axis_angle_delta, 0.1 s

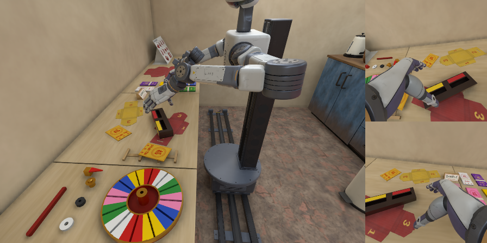R 424 98 154, 13 48 -87, 96 -27 0, 96, tips 15 -12 123, 21 106 124, 4 106 125, -13 107 122, -28 104 102. L 458 343 163, 18 -41 -89, -94 -34 -3, 96, tips 15 12 123, 21 -106 124, 4 -106 125, -13 -107 122, -28 -104 102. Base. Camera 267 1039 525, 10 -84 -54, -99 -9 -4

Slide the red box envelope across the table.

right position: 0.0 0.0 0.0; thumb: 0.0 0.0 0.0; ring: 0.0 0.0 0.0
left position: -0.5 0.1 -0.5; rotation: -0.78 -0.02 0.62 3.2
